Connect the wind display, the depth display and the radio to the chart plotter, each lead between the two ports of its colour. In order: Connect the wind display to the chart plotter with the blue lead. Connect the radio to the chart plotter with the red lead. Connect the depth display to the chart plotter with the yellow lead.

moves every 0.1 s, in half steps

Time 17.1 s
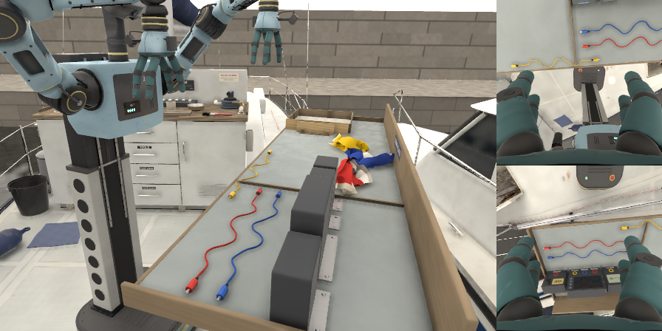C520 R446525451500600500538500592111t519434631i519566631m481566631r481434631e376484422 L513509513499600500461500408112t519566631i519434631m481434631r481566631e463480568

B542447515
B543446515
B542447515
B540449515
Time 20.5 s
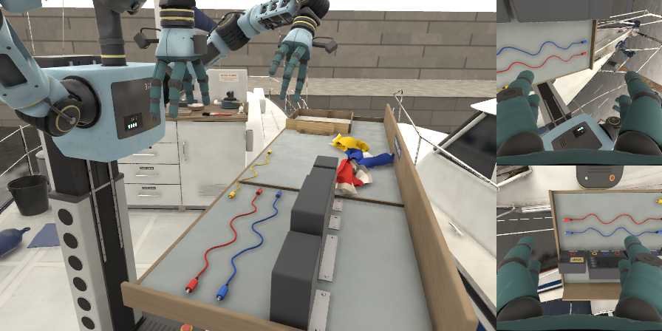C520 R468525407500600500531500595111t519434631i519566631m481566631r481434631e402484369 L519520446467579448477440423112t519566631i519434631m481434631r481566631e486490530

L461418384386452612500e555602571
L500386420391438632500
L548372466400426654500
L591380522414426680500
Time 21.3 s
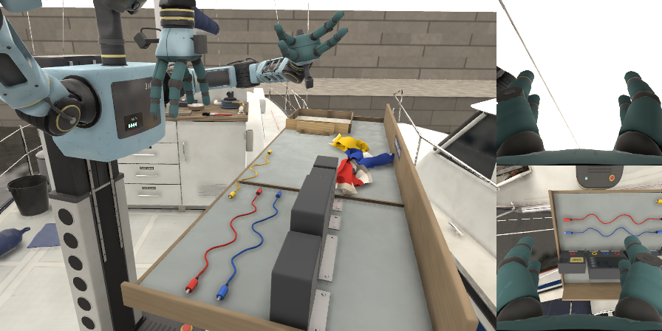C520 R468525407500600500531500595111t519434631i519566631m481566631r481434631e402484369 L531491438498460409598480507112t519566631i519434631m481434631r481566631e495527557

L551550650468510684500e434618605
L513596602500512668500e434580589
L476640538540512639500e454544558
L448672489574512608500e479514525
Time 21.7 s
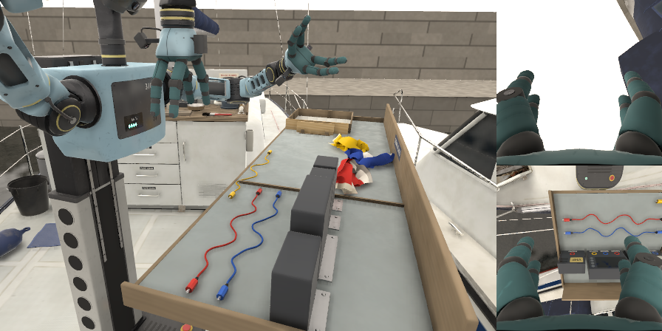C520 R468525407500600500531500595111t519434631i519566631m481566631r481434631e402484369 L541502460538472412566575504112t519566631i519434631m481434631r481566631e486542571

L428686471595514581500e500498500
L415684487605516564500e511486487
L407676515609516555500e515484484
L400660548609516547500e515482484
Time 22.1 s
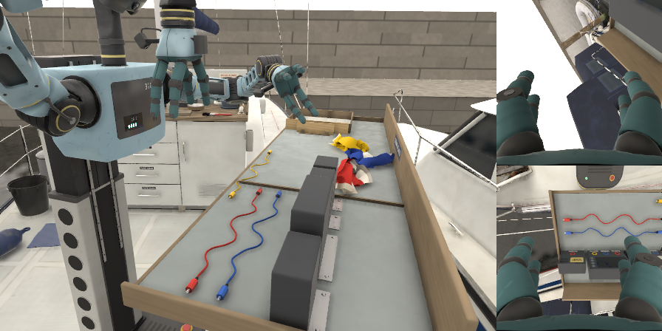C520 R468525407500600500531500595111t519434631i519566631m481566631r481434631e402484369 L530531456531532410536583542112t519566631i519434631m481434631r481566631e486541572

L400640572606516541500e515482484
L404616592603514536500e515482484
L411594605597512531500e516482480
L421570611592512526500e516484480
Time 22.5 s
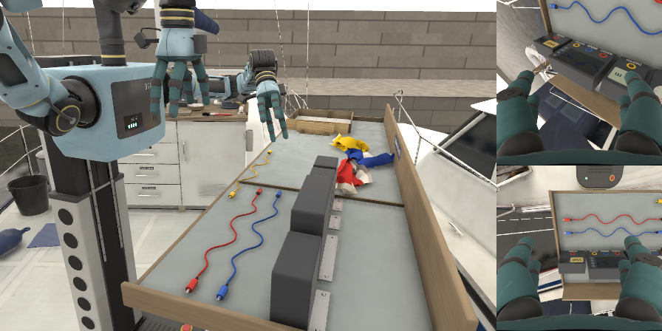C520 R468525407500600500531500595111t519434631i519566631m481566631r481434631e402484369 L515553469514578439526556578112t519566631i519434631m481434631r481566631e487539570

L429550613585512520500e514484480
L441532608578510517500e513486485
L451518600569508513500e512488483
L461508587558508509500
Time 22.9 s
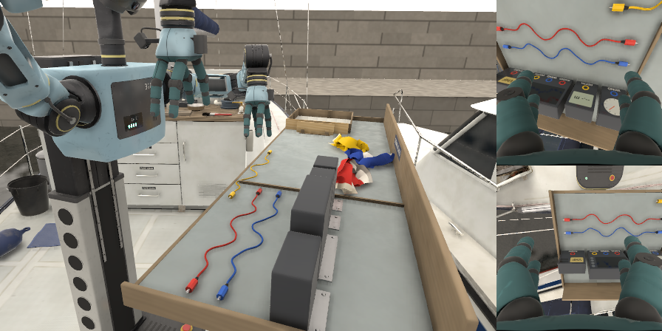C520 R468525407500600500531500595111t519434631i519566631m481566631r481434631e402484369 L506559485504596472527526593112t519566631i519434631m481434631r481566631e488537569

L469500571547506508500
L478498554536506504500
L486496538525504502500
hold
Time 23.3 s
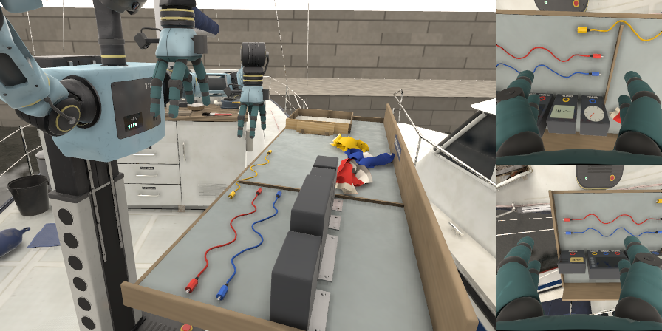C520 R468525407500600500531500595111t519434631i519566631m481566631r481434631e402484369 L501560497501600497530503596112t519566631i519434631m481434631r481566631e489535568

hold
L497500503502500502500
hold
hold
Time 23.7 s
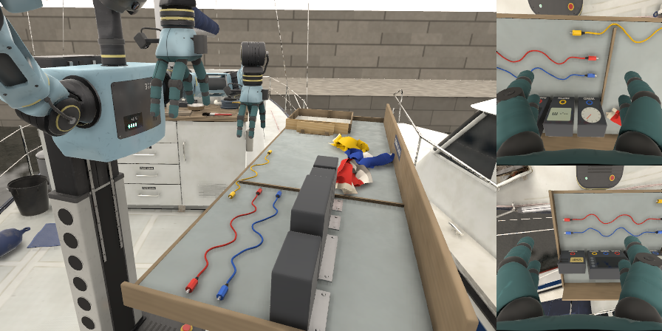C520 R468525407500600500531500595111t519434631i519566631m481566631r481434631e402484369 L501560498500600500530500595112t519566631i519434631m481434631r481566631e489535567

hold
L498498500
hold
L496496501
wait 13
R497500503502500500500
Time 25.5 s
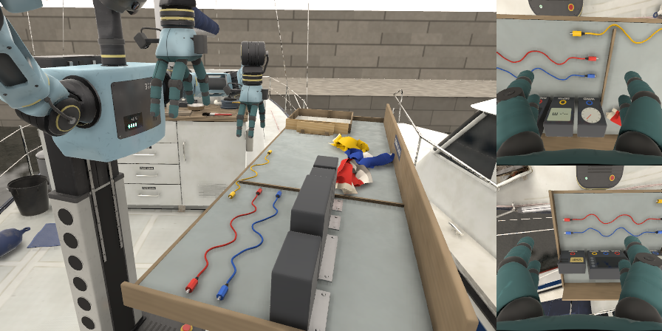C520 R468525407500600500531500595111t519434631i519566631m481566631r481434631e402484369 L501560498500600500530500595112t519566631i519434631m481434631r481566631e489535567

R497500507507498496500
R501500514519494494500e484506493
R503500522534490486500e473510488
R507496531549488481500e459516483
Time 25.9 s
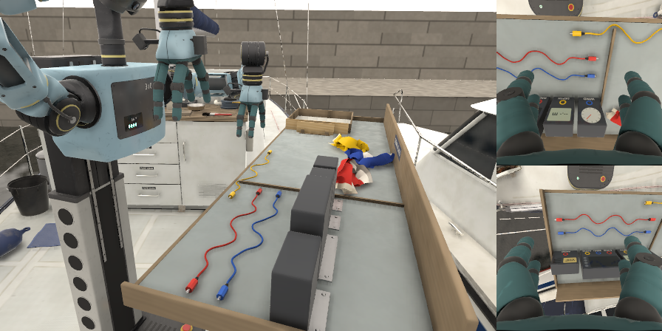C520 R468525409504599511528489595111t519434631i519566631m481566631r481434631e400485368 L501560498500600500530500595112t519566631i519434631m481434631r481566631e489535567

R514486542563486469500e448524477
R522468550576486458500e440534471
R532446552590490444500e433546466
R544418547601496432500e428560463
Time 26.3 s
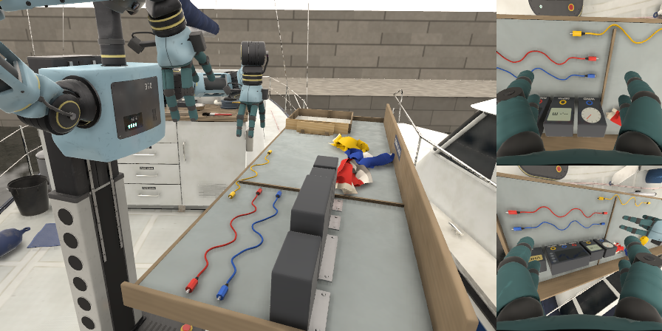C520 R473521418522585548514448584111t519434631i519566631m481566631r481434631e392489365 L501560498500600500530500595112t519566631i519434631m481434631r481566631e489535567

R554388531609506420500e427576459
R564362502613522410500e431590458
R570348463614540406500e439604459
R575354417613560412500e452618460
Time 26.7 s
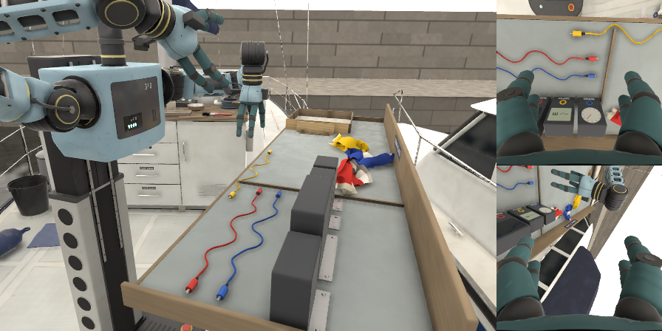C520 R483499419556527578486410542111t519434631i519566631m481566631r481434631e381500359 L501560498500600500530500595112t519566631i519434631m481434631r481566631e489535567

R578384375609578430500e469630462
R584438349603590456500e492636465
R589514352590594490500e515638468
R591598389572586529500e541638474 Le502500500
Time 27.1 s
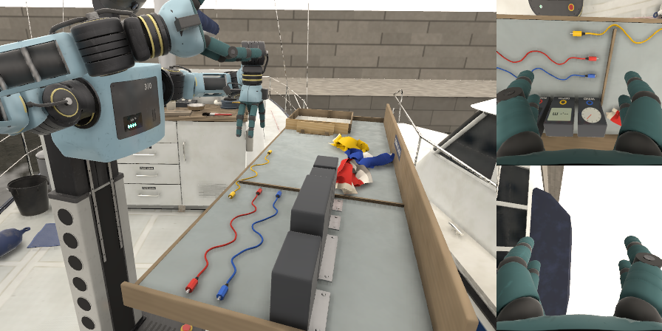C520 R497489396586476545472404501111t519434631i519566631m481566631r481434631e377519354 L501560498500600500530500595112t519566631i519434631m481434631r481566631e489535567

R584672454550568564500e563632479
R562728531523542593500e588616490
R533756589491514611500
R499748611461490616500
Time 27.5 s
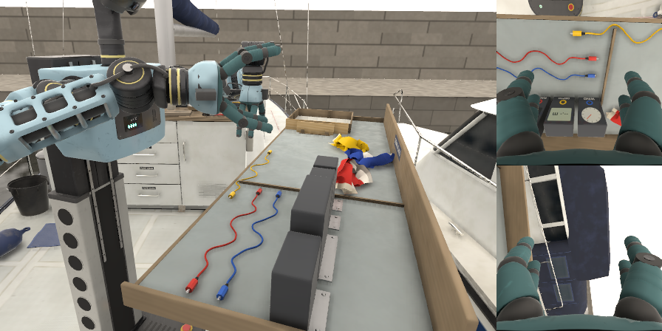C520 R507521396597511521513401490111t519434631i519566631m481566631r481434631e388538351 L501560498500600500530500595112t519566631i519434631m481434631r481566631e489535567

R469718597438472613500
R447682572422454606500
R427646550416440597500e606504515
R412612535416426591500e600488516
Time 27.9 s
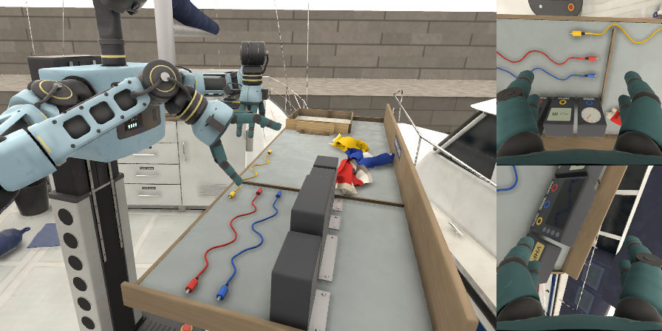C520 R502548407575561524556421525111t519434631i519566631m481566631r481434631e403544352 L501560498500600500530500595112t519566631i519434631m481434631r481566631e489535567

R401582523421418584500e592478516
R396554512429416576500e587474521
R400532502438418570500e576472519
R410512494448424561500e566470520
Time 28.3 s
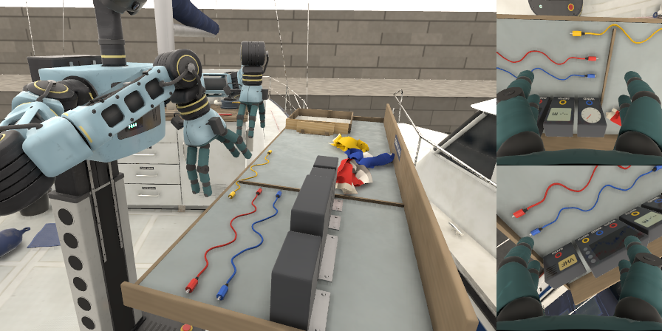C520 R486560410533593516558466574111t519434631i519566631m481566631r481434631e416540354 L501560498500600500530500595112t519566631i519434631m481434631r481566631e489535567

R423500487457432553500e553472517
R439494485467444543500e540476513
R456490486477460532500
R471492490485474522500
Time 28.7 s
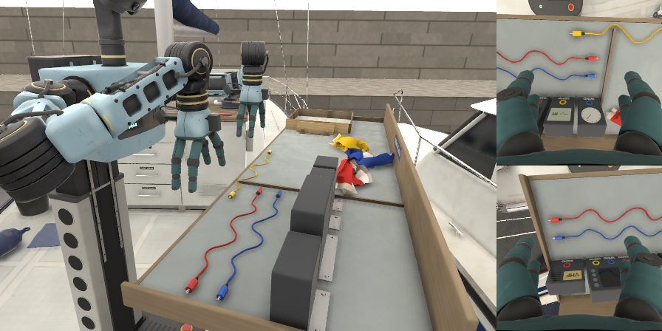C520 R475561408505600503535495594111t519434631i519566631m481566631r481434631e422536357 L501560498500600500530500595112t519566631i519434631m481434631r481566631e489535567

hold
hold
hold
hold
R498498500
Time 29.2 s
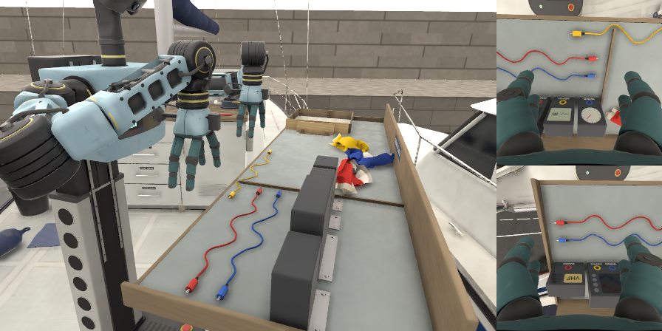C520 R473560407500600500530500596111t519434631i519566631m481566631r481434631e424535357 L501560498500600500530500595112t519566631i519434631m481434631r481566631e489535567

hold
hold
R496498501
hold
R496498501
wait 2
R505522495500524500500t500507500i500493500m500493500r500507500e486488493 L508522500500476500500t500493500i500507500m500507500r500493500e496492509
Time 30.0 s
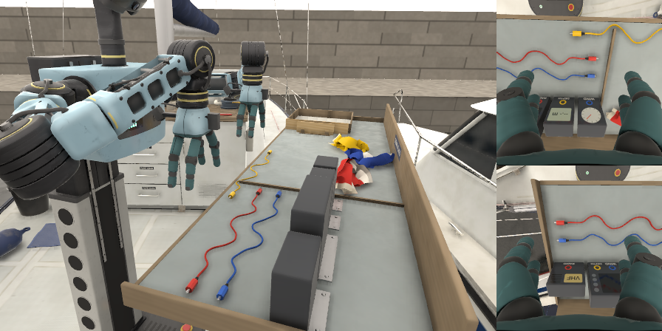C520 R473560408500600500530500595111t519434631i519566631m481566631r481434631e424535357 L501560498500600500530500595112t519566631i519434631m481434631r481566631e489535567

R513546487500548500500t500512500i500488500m500488500r500512500e479480488 L518546500500452500500t500488500i500512500m500512500r500488500e489480517
R520566481500570500500t500511500i500489500m500489500r500511500e477488489 L527568500500430500500t500488500i500512500m500512500r500488500
R521576477500580500500t500511500i500489500m500489500r500511500e477502489 L531576501500422498500t500489500i500511500m500511500r500489500
R523578476500582498500t500511500i500489500m500489500r500511500 L531578501500418498500t500489500i500511500m500511500r500489500
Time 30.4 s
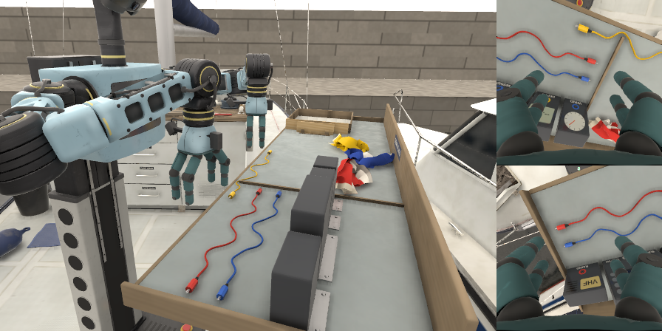C520 R476569405499600500560500580086t519449631i519552632m481552632r481448631e421534356 L505570498500600500496500600086t519550631i519448631m481448631r481552631e488534569

R523580476500582498500t500511495i500489497m500489497r500511497 L533578501500418498500t500489494i500511496m500511496r500489496e495520505
R523578476500582498500t500511488i500489491m500489491r500511491 L531580501500418500500t500489488i500511491m500511491r500489491
R523580476500584498500t500516482i500486485m500486485r500514485 L531580501500418500500t500484482i500515484m500515484r500485484
R521580477500584498500t500514485i500485483m500485483r500515483 L531580499500418498500t500486486i500515484m500515484r500485484
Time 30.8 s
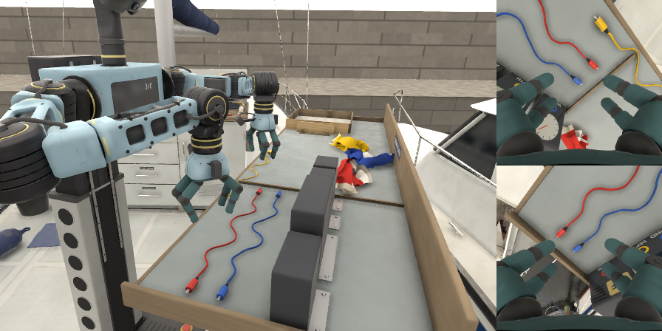C520 R480582401500600500589500546052t519467617i519536621m481536621r481464621e419537355 L510582498499600500454499589051t519532617i519465621m481465621r481535621e488537570

R523580476500584498500t500510490i500488487m500488487r500512487 L531580499500418498500t500490490i500512487m500512487r500488487
R523578476500582498500t500509495i500491491m500491491r500509491 L531580499500418498500t500491495i500509491m500509491r500491491
R523578476500582498500t500502498i500492495m500492495r500508495 L531578499500418498500t500496497i500508495m500508495r500492495
R522574479500582498500t500502498i500496497m500496497r500504497 L529574500500418498500i500502498m500502498r500498498
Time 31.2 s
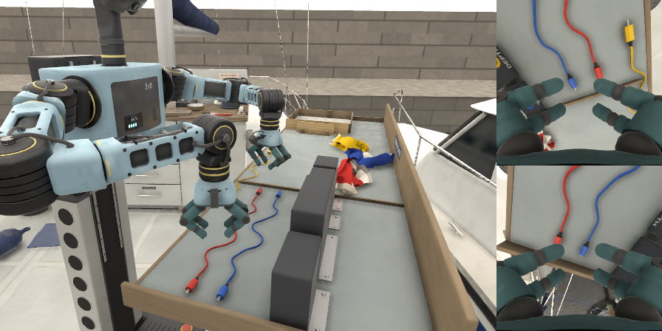C520 R483594397500600500600500504032t519476610i519524610m481524610r481476610e419541356 L515594497500600500421499561030t519523609i519476610m481476610r481524610e488542569

R520570479500580498500t500503499 L529570500500422498500t500498499i500502499m500502499r500498499
R520572479500562498500t500501499i500499499m500499499r500501499 L529572500500438498500t500498499i500503498m500503498r500497498
R520574479500542500500t500504497i500493496m500493496r500507496 L529574502500458500500t500494497i500510495m500510495r500490495
R518570479500522500500t500501500i500499500m500499500r500501500 L527568500t500497499i500505498m500505498r500495498
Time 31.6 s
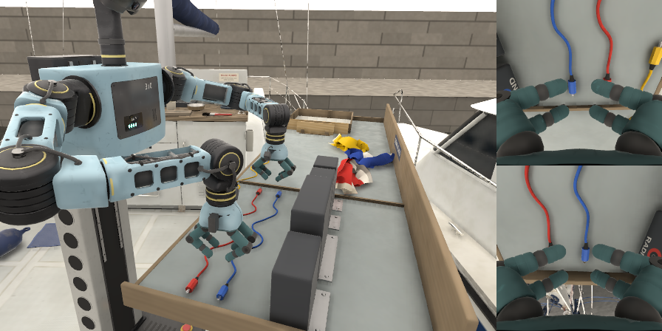C520 R487605394500600500596501472025t519479608i519520608m481520608r481480608e420545357 L520605497499600500406499533021t519519607i519482607m481482607r481518607e488546567

R516558482t500505498i500493496m500493496r500507496 L523560501t500501501i500499501m500499501r500501501
R510540490500504498500t500500502i500501502m500501502r500499502 L515540501
R505520495t500499501 Li500497502m500497502r500503502
Ri500503502m500503502r500497502 L500508502500500498500
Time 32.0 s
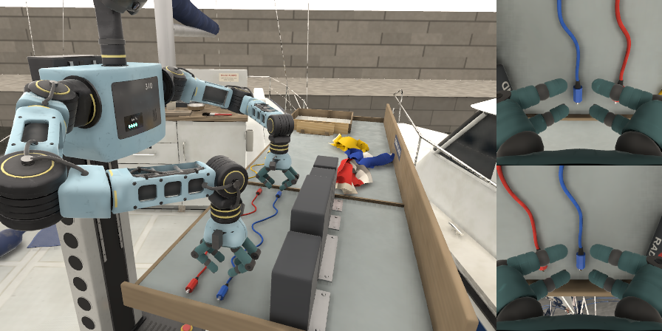C520 R489612392500600500595500469023t519480609i519520609m481520609r481480609e421548358 L523612497499600500405499531025t519521609i519480609m481480609r481521609e488549565

hold
L498500500
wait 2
L498498500
R498512498 L498510500
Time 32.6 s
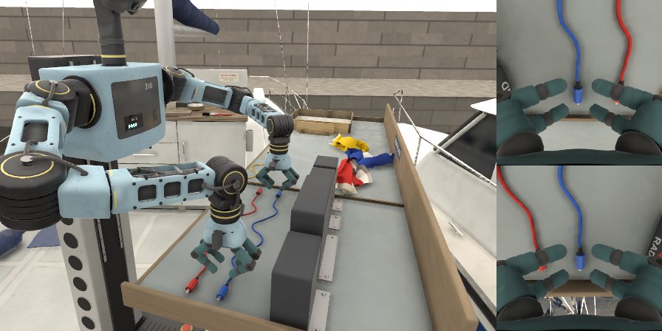C520 R489612392500600500595500469025t519479609i519521609m481521609r481479609e420548358 L523612497500600500405500531025t519521609i519479609m481479609r481521609e488549565

R500534498500498500500 L502532500500502498500
R499552496 L502550498500504498500
R500558498 L502556498
R498552498500498500500 L500550498
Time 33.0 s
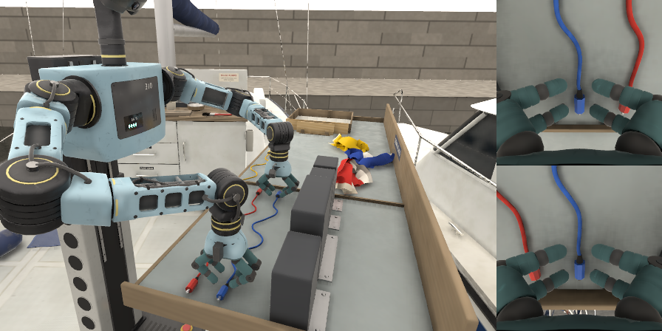C520 R489619391500600500595500470025t519479609i519521609m481521609r481479609e421550359 L523619497500600500405500532025t519521609i519479609m481479609r481521609e488551564

R498540500 L498540500
R498526500 L498526500
R498514500 L498514502
hold
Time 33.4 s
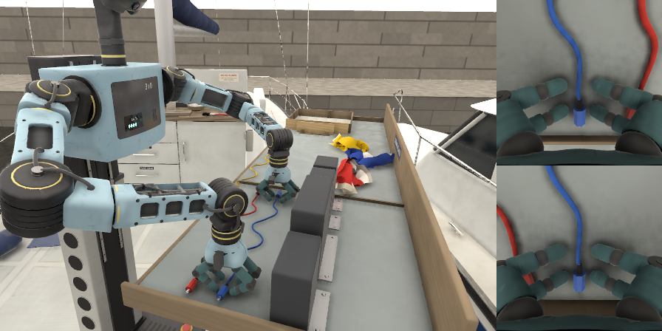C520 R489623391500600500596500470025t519479609i519521609m481521609r481479609e421552360 L523623497500600500405500532025t519521609i519479609m481479609r481521609e487553563

hold
Rt500505500i500495500m500495500r500505500 Lt500495500i500505500m500505500r500495500
hold
Lt500495500i500505500m500505500r500495500
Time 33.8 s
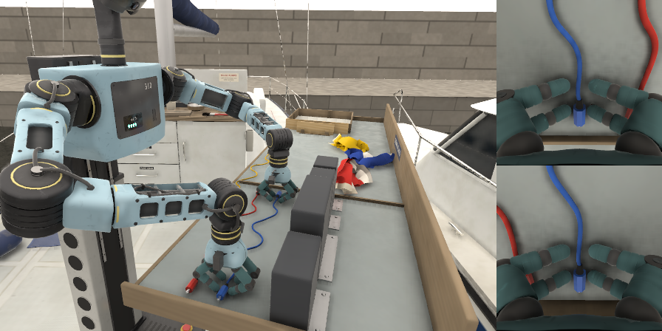C520 R489623391500600500596500471019t519483609i519518609m481518609r481482609e421552360 L523623497501600500405501532019t519517609i519482609m481482609r481518609e487553563

Rt500504501i500496501m500496501r500504501 Lt500495500i500505500m500505500r500495500
Rt500504501i500496501m500496501r500504501 L498502500t500495500i500505500m500505500r500495500
Rt500505501i500496501m500496501r500504501 Lt500495500i500505500m500505500r500495500
Rt500505500i500495500m500500501r500500501 Lt500495500i500505500m500499500r500501500
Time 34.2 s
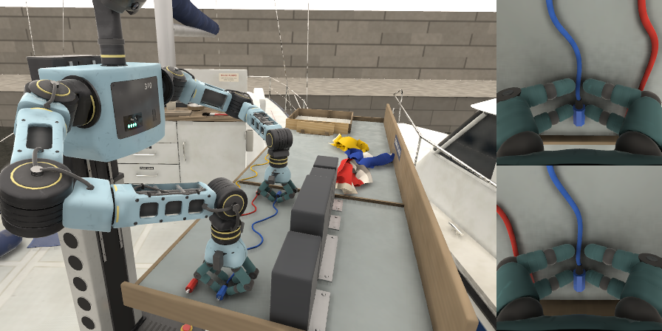C520 R489623392500600500596500471009t519488609i519513609m481514609r481486609e421552360 L523623497501600500405501532007t519511609i519488609m481486609r481514609e487553563

Rt500505500i500495500m500501500r500499500 Lt500495500i500505500m500499500
Rt500505500i500495500 Lt500495500i500505500
Rt500505500i500495500 Lt500495500i500505500
Rt500505500i500495500 Lt500497500i500501500
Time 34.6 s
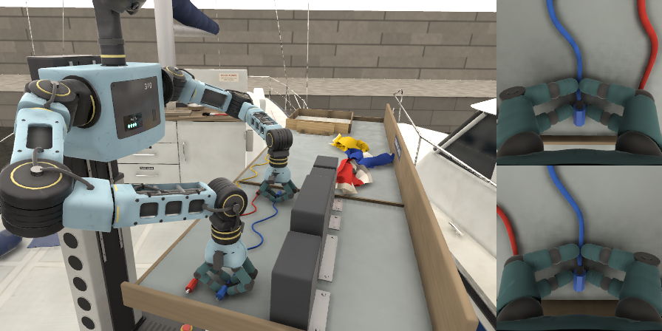C520 R489623392500600500596500471000t519493610i519510610m481515609r481485609e421552360 L523623497501600500405501532000t519507610i519491610m481485609r481515609e487553563

Rt500501499i500499499m500499499r500501499 Lt500493495i500511492m500512493r500488493
Rt500508493i500488490m500487492r500513492 Lt500487487i500520480m500521482r500479482
Rt500514486i500479479m500478481r500521481 Lt500483481i500525470m500525472r500475473
R498500500t500517481i500475471m500475473r500524474 L500498500t500484483i500523473m500524474r500476474
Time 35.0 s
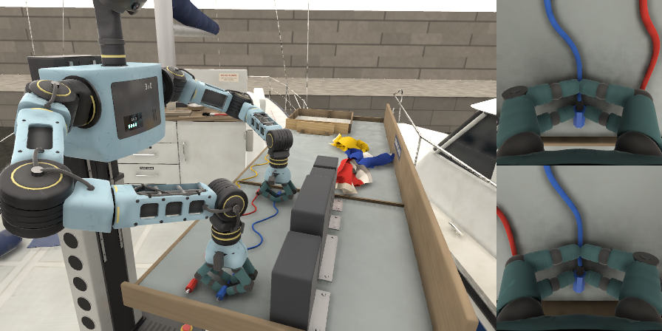C520 R489623391500600500596500471000t519495607i519507607m481512608r481488607e421553360 L523623497500600500405500532000t519505607i519495607m481489607r481512607e487554563

R498488500t500516483i500476473m500476474r500523475 L498484500i500522475r500477475
R498470500t500515485i500478475m500477475r500523476 L498470500t500485485i500521476m500523475
R498454500i500479476 L498454500
R498444500 L498446500
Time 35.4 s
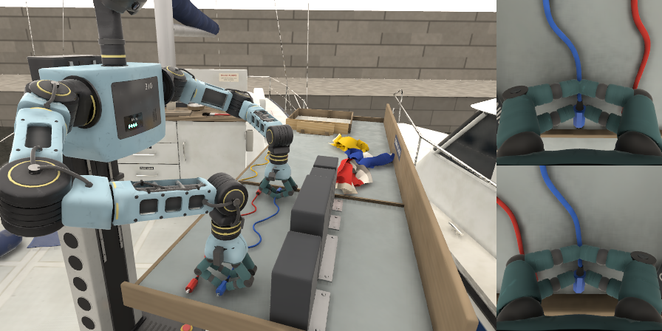C520 R489619391500600500596500471000t519496606i519506607m481512608r481488607e421552359 L523619497501600500405501532000t519504607i519495607m481489607r481512607e487553564

R498456500 L498456500
hold
R498488500 L498488500
hold
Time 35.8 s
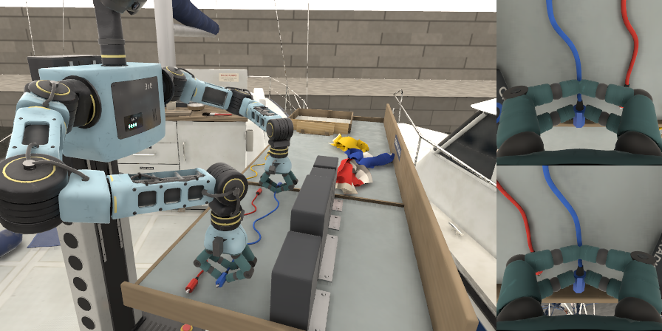C520 R489615391500600500596500471000t519496606i519505607m481512608r481488607e420550358 L523615497501600500405501532000t519504607i519495607m481489607r481512607e488551564

hold
hold
R507488521500476500500 L501488504500522500500
R515476540500452500500 L503478505500544500500
R523468556500432498500 L506468507500564500500
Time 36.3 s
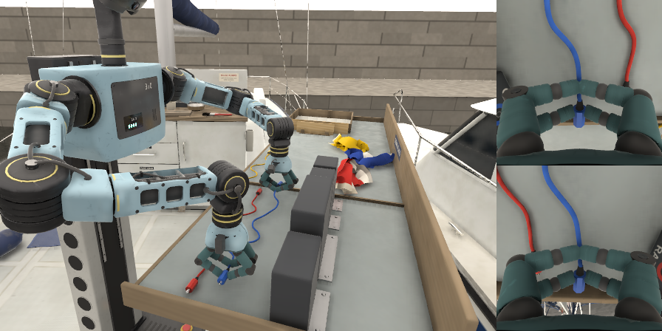C520 R490614393500600500598500479000t519496606i519505607m481512608r481488607e422550359 L523613497501600500408501540000t519504607i519495606m481489607r481512607e488550565

R525464564500424498500 L508464508502572500500
R525464566500422498500 L508464508502574500500t500486486
R525464566500422500500 L508466506502574500500i500521477e506478501
R525472566500422500500 L508472506500576500500
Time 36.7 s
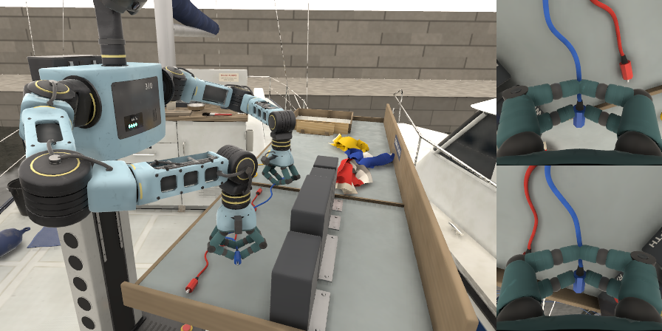C520 R494609402501600500599499514000t519496606i519505607m481512608r481488607e429549362 L525609498501600500426500568000t519504607i519495606m481489607r481512607e488548565

R526478568500420500500 L506478507500576500500
R526490568500420500500 L508488506500576498500
R526496568500420498500 L506496507502574498500
R526502568500420498500e548494540 L508502508502574498500
